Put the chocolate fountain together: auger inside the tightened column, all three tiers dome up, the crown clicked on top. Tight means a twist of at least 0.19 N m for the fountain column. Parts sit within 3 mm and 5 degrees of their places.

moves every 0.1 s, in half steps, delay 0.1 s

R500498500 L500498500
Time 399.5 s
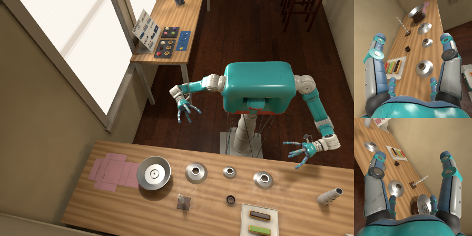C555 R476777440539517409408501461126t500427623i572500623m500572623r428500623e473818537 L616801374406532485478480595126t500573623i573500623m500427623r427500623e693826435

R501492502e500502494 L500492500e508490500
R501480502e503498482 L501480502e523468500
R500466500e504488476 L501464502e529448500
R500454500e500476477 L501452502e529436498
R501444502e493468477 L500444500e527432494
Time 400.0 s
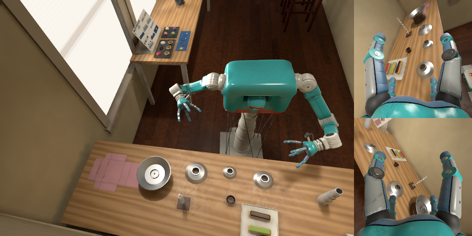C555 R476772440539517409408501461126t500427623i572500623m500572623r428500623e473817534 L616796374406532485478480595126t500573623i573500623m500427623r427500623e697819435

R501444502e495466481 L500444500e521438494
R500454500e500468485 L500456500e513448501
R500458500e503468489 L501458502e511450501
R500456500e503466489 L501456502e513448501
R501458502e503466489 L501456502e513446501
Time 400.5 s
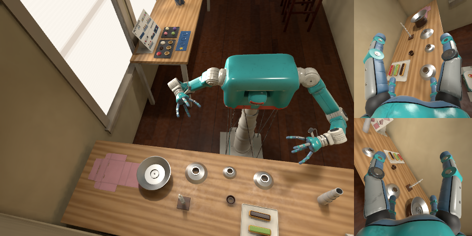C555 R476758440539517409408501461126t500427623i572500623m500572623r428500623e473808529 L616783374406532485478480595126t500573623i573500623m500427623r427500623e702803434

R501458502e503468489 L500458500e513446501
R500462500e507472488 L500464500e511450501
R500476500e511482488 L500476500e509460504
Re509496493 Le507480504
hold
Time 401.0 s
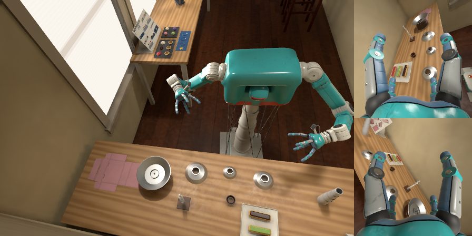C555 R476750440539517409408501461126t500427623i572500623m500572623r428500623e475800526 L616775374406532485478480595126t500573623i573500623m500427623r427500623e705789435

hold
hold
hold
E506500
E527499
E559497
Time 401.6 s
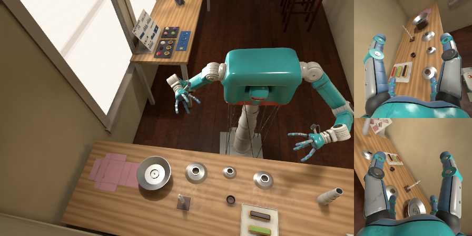C555 R476751440539517409408501461126t500427623i572500623m500572623r428500623e475800526 L616775374406532485478480595126t500573623i573500623m500427623r427500623e706789435

E593495
E619493
E632493
E629493
E611494
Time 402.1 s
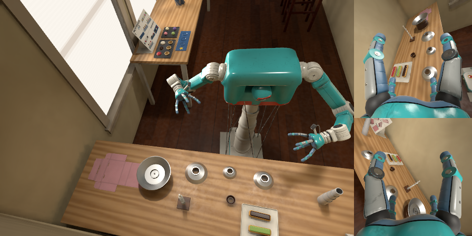C555 R476750440539517409408501461126t500427623i572500623m500572623r428500623e475800526 L616775374406532485478480595126t500573623i573500623m500427623r427500623e706789435

E580496
hold
hold
hold
hold
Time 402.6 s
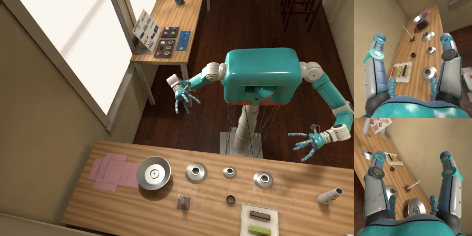C555 R476750440539517409408501461126t500427623i572500623m500572623r428500623e475800526 L616775374406532485478480595126t500573623i573500623m500427623r427500623e706789435

hold
hold
hold
B499500498
B493500490
B483500476
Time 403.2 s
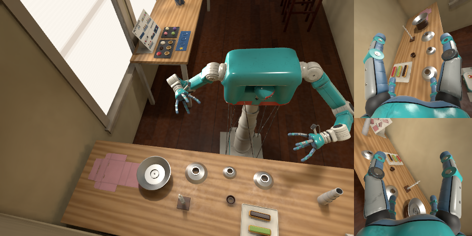C555 R476751440539517409408501461126t500427623i572500623m500572623r428500623e475800526 L616775374406532485478480595126t500573623i573500623m500427623r427500623e706789435

B474500461
R502496514 L499494512 B466500449
R500498507 B459500436
L498498499 B454500425
R501496503 B450500417
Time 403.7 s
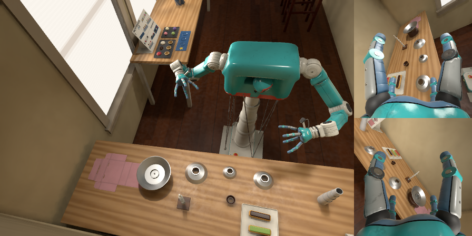C555 R475751476525517405403501475126t500427623i572500623m500572623r428500623e485800556 L603775389405532499492480598126t500573623i573500623m500427623r427500623e702789436

L501496503 B448500412
B449499408
L498498499 B453498407
R496498499 B457499411
B463500420
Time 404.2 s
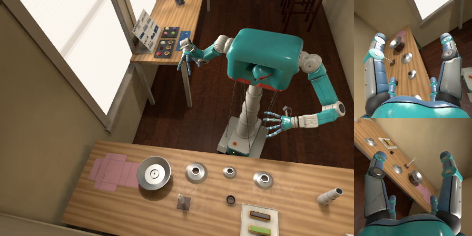C555 R481751529502517401400501498126t500427623i572500623m500572623r428500623e510800605 L585775415407532521515480597126t500573623i573500623m500427623r427500623e693789437

B472498432
R497498495 L500498498 B482498448
B491499467
R499498494 L503498496 B501499480
R503496494 B511499483
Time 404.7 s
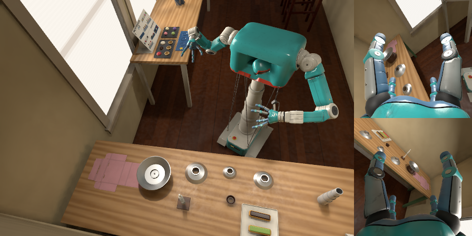C555 R487750557487517402401501514126t500427623i572500623m500572623r428500623e530800630 L574775429412532535530480593126t500573623i573500623m500427623r427500623e683789435

B520499481
B529500478
B538500473
B545500463
B552499455
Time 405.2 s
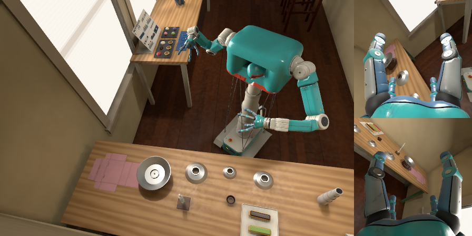C555 R480750559476517404403501524126t500427623i572500623m500572623r428500623e530800629 L551775422416531544540480590126t500573623i573500623m500427623r427500623e662789419

B558499447
R498498500 L496498498 B562498440
B566497435
B568495435
B568495436
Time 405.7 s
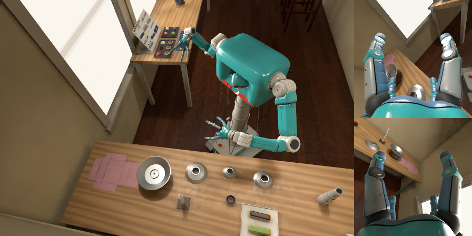C555 R463750564456517412411501545126t500427623i572500623m500572623r428500623e527800621 L502775414428531562558480579126t500573623i573500623m500427623r427500623e613789388

B567494440
B565493449
B561492457
B557492463
L505496502 B552491471
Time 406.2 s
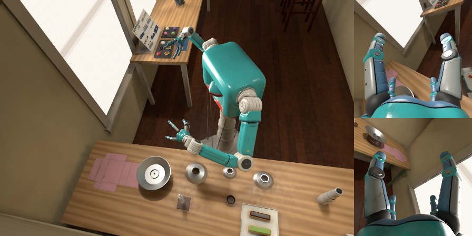C555 R448750574434517427426501567126t500427623i572500623m500572623r428500623e526800612 L448775420447532578577480560126t500573623i573500623m500427623r427500623e546789365

B545490479
B536490486
R504496499 L506494498 B527489494
R504496499 B518489503
B509488512
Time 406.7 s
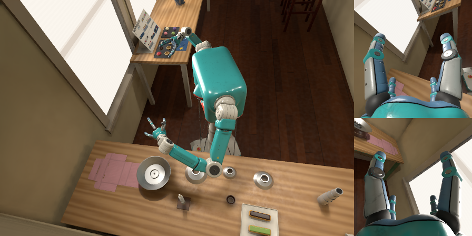C555 R439751580425517436435501576126t500427623i572500623m500572623r428500623e522800607 L418775427458532585585480549126t500573623i573500623m500427623r427500623e504789359

L506496501
hold
hold
hold
hold
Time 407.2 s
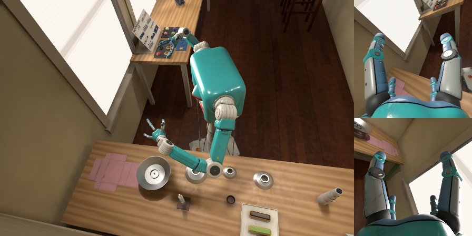C555 R436750578427517434434501575126t500427623i572500623m500572623r428500623e517800607 L418775424456532584583480552126t500573623i573500623m500427623r427500623e504789358

hold
hold
L511494480494494499500t500495500i495500500m500505500r505500500 B500500500
L518490459486488497500t500493503i489500504m500511504r511500504
L524492435481484496500t500497500i497500500m500503500r503500500
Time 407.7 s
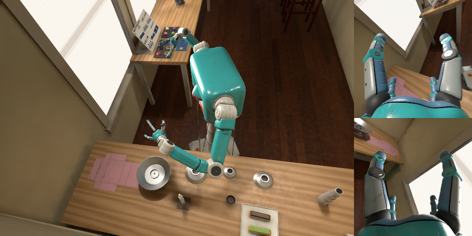C555 R435750578427517434433501575126t500427623i572500623m500572623r428500623e516800606 L419775421453534581581481555126t500570623i570500623m500430624r430500623e505788357

L535496420478478496500t500492499i492500499m500508499r508500499
R508496502 L540500417476476497500t500492498i493500498m500507498r507500498
L535504413474474498500t500491499i492500499m500508499r508500499
R498498501 L531508411476472500500t500492499i490500499m500510499r510500499
L534512411477472499500t500493500i489500500m500511500r511500500
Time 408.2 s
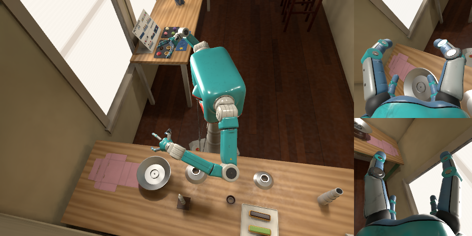C555 R435751578427517434433501574126t500427623i572500623m500572623r428500623e516800606 L428776398438552559566493575104t500559623i559500623m500441623r441500623e522777347

L537512412480476492500t500494500i489500500m500511500r511500500
L535512413483480482500t500494500i488500500m500512500r512500500e545464488
L528514418485484474500t500493500i488500500m500512500r512500500
L525514423487488467500t500493500i488500500m500512500r512500500
L525514427489490466500t500492500i488500500m500512500r512500500
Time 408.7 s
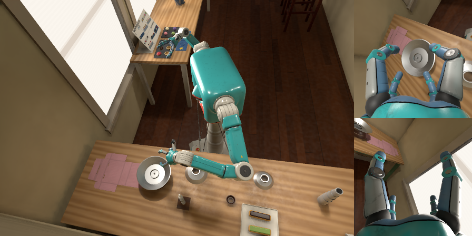C555 R436751578427517434433501574126t500427623i572500623m500572623r428500623e516800607 L437781373438570537550499587077t500549623i542500623m500458623r458500623e538767343

L526514431489488466500t500492500i489500500m500511500r511500500
L525516434489488466500t500488500i495500500m500505500r505500500
L523516434489488466500t500488500i495500500m500505500r505500500
L523516434487488467500t500494500i494500499m500506499r506500499
L523520434487488467500t500490497i480500493m500520493r520500493
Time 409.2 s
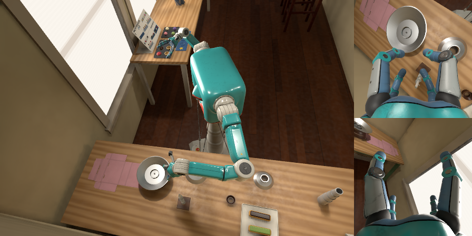C555 R436750578427517434433501574126t500427623i572500623m500572623r428500623e516800607 L444787354461589523539493592051t500534623i531500623m500469623r469500623e537753339

L524522435486486469500t500497500i499500500m500501500r501500500
L524524435486486469500t500493499i493500498m500507498r507500498
L524530435484486470500t500501502i509500503m500491503r491500503
L521534439485486471500t500501501
R499498498 L519534450486488473500
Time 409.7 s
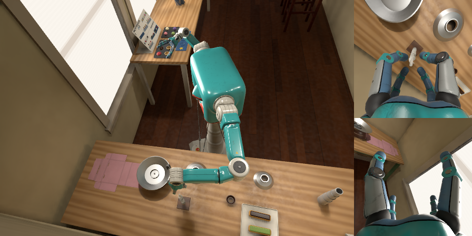C555 R436751578427517434433501575126t500427623i572500623m500572623r428500623e516800607 L451795336487599507525496597038t500528623i524500622m500476622r476500622e531747338

L514530464488490479500
L506518481492494488500
hold
hold
hold
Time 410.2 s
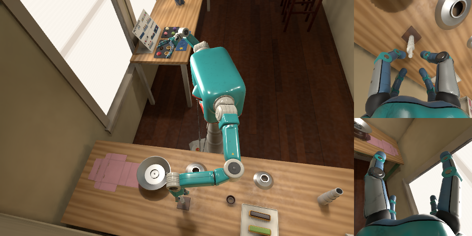C555 R435751578427517434433501575126t500427623i572500623m500572623r428500623e516800606 L454801329500600500519500598044t500529623i529500623m500471623r471500623e526749338

hold
hold
hold
L502494499
hold
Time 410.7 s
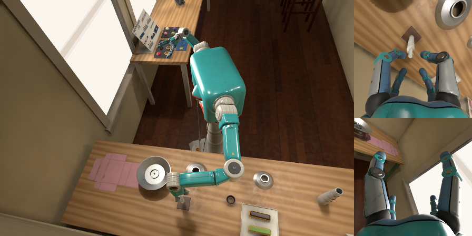C555 R435751578427517434433501575126t500427623i572500623m500572623r428500623e516800606 L454801329500600500519500598045t500529623i529500623m500471623r471500623e526749338

hold
hold
L494514499t500497499i496500499m500504499r504500499
L491534497t500492498i489500497m500511497r511500497
L493542497t500495500i495500500m500505500r505500500
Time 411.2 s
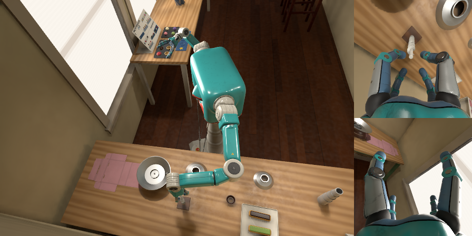C555 R436751578427517434433501575126t500427623i572500623m500572623r428500623e516800606 L453803329500600500519500598042t500528623i527500623m500473623r473500623e525749338

L497538499t500497501i497500501m500503501r503500501
L500522500t500498501i499500501m500501501r501500501
hold
Lt500488495i483500493m500517493r517500493
Lt500497500i498500500m500502500r502500500
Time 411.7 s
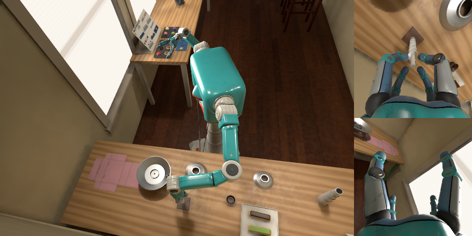C555 R436751578427517434433501575126t500427623i572500623m500572623r428500623e516800606 L452810328500600500519500598030t500522623i521500623m500479623r479500623e524754339

Lt500497501i498500501m500502501r502500501
Lt500500502i502500503m500498503r498500503
Lt500497501i499500502m500501502r501500502
Lt500495500i496500500m500504500r504500500
Lt500495500i495500500m500505500r505500500
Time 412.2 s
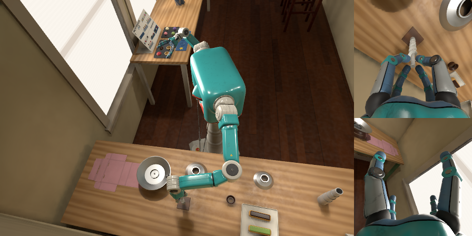C555 R436751578427517434433501575126t500427623i572500623m500572623r428500623e516800606 L452810328500600500519500598019t500516623i516500623m500484623r484500623e524754339

Lt500495500i495500500m500505500r505500500
Lt500495500i495500500m500505500r505500500
Lt500495500i495500500m500505500r505500500
Lt500498500i495500500m500501500r505500500
L500494500t500494496i491500495m500510495r509500495
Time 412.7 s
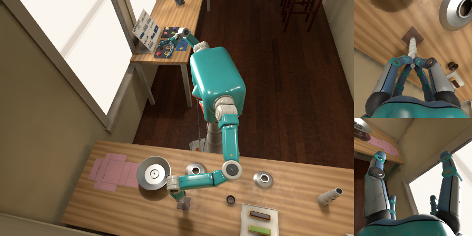C555 R436751578427517434433501575126t500427623i572500623m500572623r428500623e516800606 L452810328500600500519500598008t500510624i511500624m500489624r489500624e524754339

L500482500t500483488i475500482m500526482r525500482
L500466500t500473479i464500466m500537466r536500466
L501456502t500472477i462500462m500539461r537500462
L501458502i463500463m500538462r536500464
L500474500t500474478r535500465
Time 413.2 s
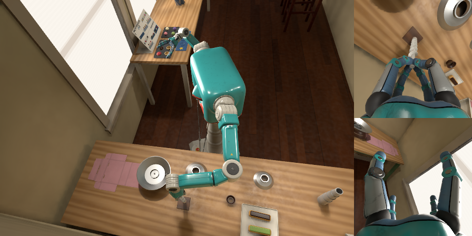C555 R436751578427517434433501575126t500427623i572500623m500572623r428500623e516800606 L452803328500600500519500598004t500507622i509500623m500490623r493500622e524751338

L500490500t500475479r535500466
hold
hold
L495474506500504500500e496500501
L487452513500510500500
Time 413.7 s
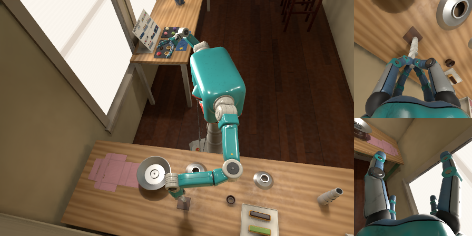C555 R436751578427517434433501575126t500427623i572500623m500572623r428500623e516800606 L452801328500600500520500598003t500507622i509500623m500490623r493500622e524749338

L475434527500514500500
L462424540500518500500
L450430551500520500500e443478505
R500496500 L442438560500520500500e435468508
L436448566500520500500i463499462m500539461r535499466e430462512
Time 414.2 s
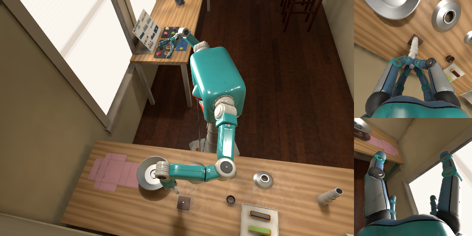C555 R436751578427517434434501575126t500427623i572500623m500572623r428500623e517800606 L442783339500600500535500594003t500507621i509500623m500490623r493500622e515746339

L434458570500520500500e426468517
Re500496500 L431466572500520500500e424476523
Re502500499 L429476573501522502500e423482529
L428484571501522502500e423482536
L429492573500520500500t500475480i463499462m501539461r535499467e423490540
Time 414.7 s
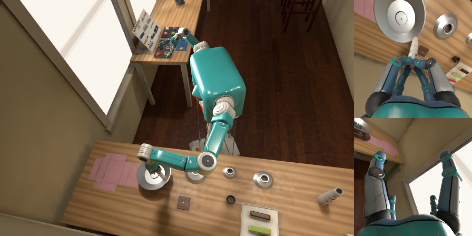C555 R435751578427517434434501575126t500427623i572500623m500572623r428500623e517800607 L422775358500600500553500585003t500507621i509500622m500490623r493500622e494738344

L431502572500520500500i463499462m501539461r535499467
L436516566501518502500i463499462m501539461r535499467
L459530543501512502500i463499462m501539461r535499467
L482544520500506500500i463499462m501539460r535499467
L496546505i463499462m501539460r535499467
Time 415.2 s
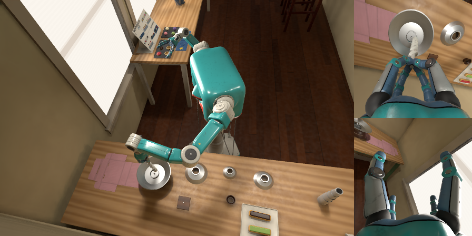C555 R435751578427517434434501575126t500427623i572500623m500572623r428500623e517800606 L407780374500600500565500576003t500507622i509500622m500490623r493500622e476739355

L500542500i463499462m501539461r535498467
L500522500i463499462m501539461r534498467
L501506502i463498461m501539460r534498467
Lt501476480i463498461m501539460r534498467
Li463498461m501539460r534498467
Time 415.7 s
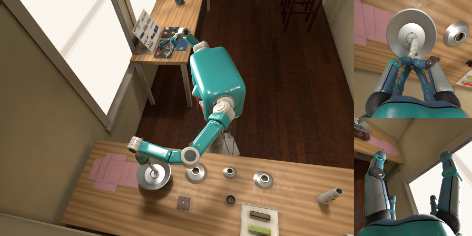C555 R435751578427517434433501575126t500427623i572500623m500572623r428500623e517800606 L406788375500600500566500575003t500507621i509500622m500490623r492500622e476743356

Li463498461m501539460r534498467
Li463498461m501539460r534498467
Lt501476481i463498462m501539461r534498468
Lt501476481i463498462m501539461r534498468
Lt501476481i463498461m501539460r534498467
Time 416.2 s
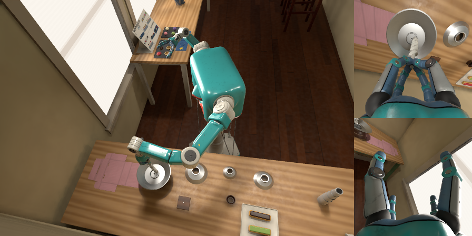C555 R435751578427517434433501575126t500427623i572500623m500572623r428500623e516800606 L406788374500600500566500576003t500507621i509500622m500490623r492500622e476743356

Lt501476481i463498461m501539460r534498467
L501498497499502506500t501476481i462498461m501539460r534498468
L498502494499500513500t501476481i463498461m501539460r534498468
L497506492499500513500t501476481i463498462m501539460r534498468
L499512498t501476481i463498461m501539460r534498468
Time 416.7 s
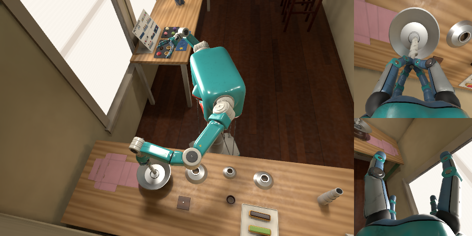C555 R435751578427517434433501575126t500427623i572500623m500572623r428500623e517800606 L406788374495600500566504575003t500507621i509500622m500490623r492500622e478744354

L500516500499500503500t501476481i462498461m501539460r534498468
L500518500t501476481i462498461m501539460r534498468
L502518499t501476481i463498461m501539460r534497468
L503518501t501477481i463498461m501539459r534497468
L501512502i463498461m501539459r534497468
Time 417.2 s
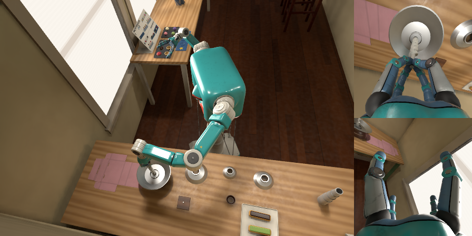C555 R435751578427517434433501575126t500427623i572500623m500572623r428500623e517800606 L406794373493600499566505575003t500507621i509500622m500490623r492500622e479746353

Lt501477482i463498461m501539460r534497468
Lt501477482i463498461m501539460r534497468
Lt501477482i463498461m501539460r534497469
Lt501477482i463498461m501539460r534497469
L502502499t500487492i477498484m501524483r520498487
L502498499t500499500i499500500m500501500r501500500
L502496499499498498500t500502500i501500500m500499500r499500500
Lt500503500i502500500m500498500r497500500
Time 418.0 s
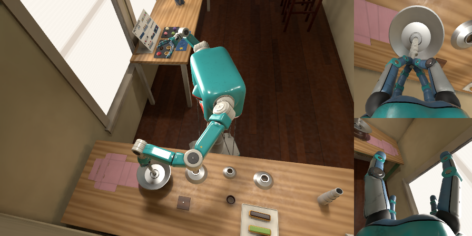C555 R436751578427517434433501575126t500427623i572500623m500572623r428500623e517800606 L406794374492600499566506575005t500507622i510500623m500489623r492500622e479746353

Lt500503499i502500499m500497499r497500499
Lt500508500i508500499m500493499r492500500
L500486500t500517500i518500499m500483499r482500500
L501464502t500521501i521500500m500481500r479500501
L508448502501500504500t500506501i506500501m500495501r493500501
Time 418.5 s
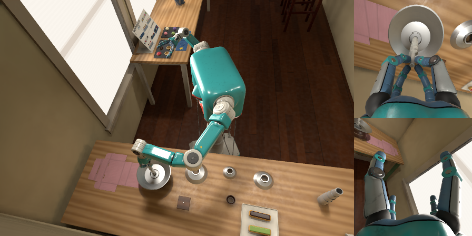C555 R435751578427517434433501575126t500427623i572500623m500572623r428500623e517800606 L406794373493600499565506576021t500517622i517500622m500482622r484500622e479746354

L520440498496498512500t500508501i507500501m500493501r491500501
L538446496492494520500t500507500i506500500m500494500r493500500
L557458495489492527500t500514500i513500500m500487500r486500500
L571476495489492530500t500505500i506500500m500494500r494500500
L576486494490494531500t500510500i511500500m500489500r489500500
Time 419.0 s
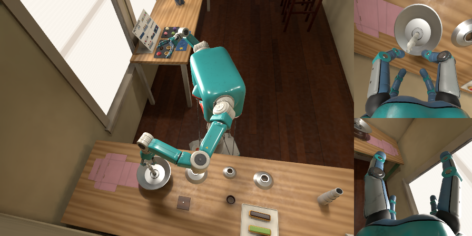C555 R435751578427517434433501575126t500427623i572500623m500572623r428500623e516800606 L413781373479597493560519577054t500534623i533500623m500467623r467500623e489740347

L574494495490494531500t500505500i506500500m500494500r494500500
L574504495490494531500t500513500i513500500m500487500r487500500
L565514496490494528500t500505500i506500500m500494500r494500500
L549522498494496523500t500510500i510500500m500490500r490500500
L529518500496498515500t500506500
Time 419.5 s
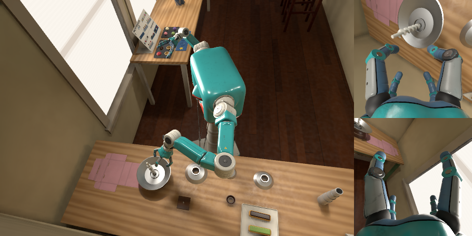C555 R436750578427517434433501575126t500427623i572500623m500572623r428500623e516800606 L432781371452586481546543578080t500547623i546500623m500454624r454500623e517732339

hold
L500500500
L500498500500500500500
Lr499500500
hold
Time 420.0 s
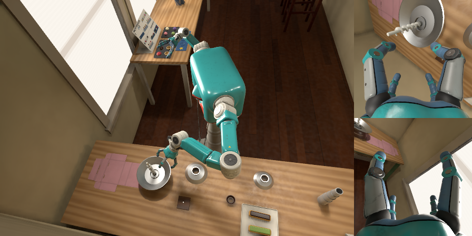C555 R435751578427517434433501575126t500427623i572500623m500572623r428500623e516800606 L435783371446582479542547577092t500553623i552500623m500448623r448500623e522730339

hold
B499500501
B491500510
B476499526
B463499542
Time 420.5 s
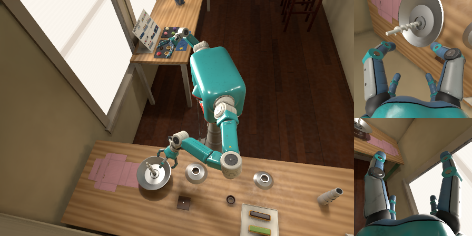C555 R435751577427517434433502574126t500427623i572500623m500572623r428500623e517800607 L437784370447582479542547578092t500553623i552500623m500448623r447500623e525730339

R515494502 L515492502 B454500550
L507496500 B452501557
B456502559
B466501550
B481501534
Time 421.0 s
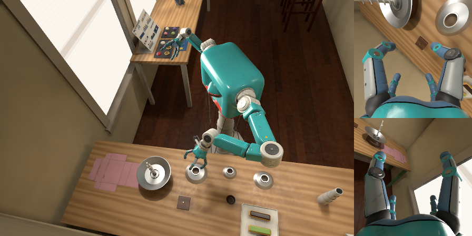C555 R446750569438517423422501563126t500427623i572500623m500572623r428500623e521800611 L480783365450582471529547583092t500553623i552500623m500448623r447500623e571730348

R494500502 B493501525
B496500527
B496499539
B495499550
B495501550
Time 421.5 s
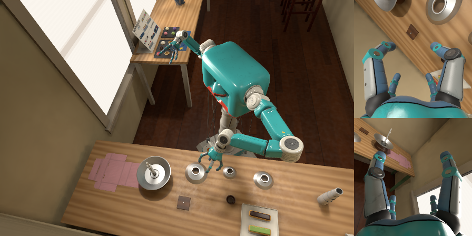C555 R442751559448517416415501553126t500427623i572500623m500572623r428500623e512800610 L500784360455582465519547586092t500553623i552500623m500448623r447500623e593730354

B496502543
B498502527
hold
R502498508 L497494505
hold
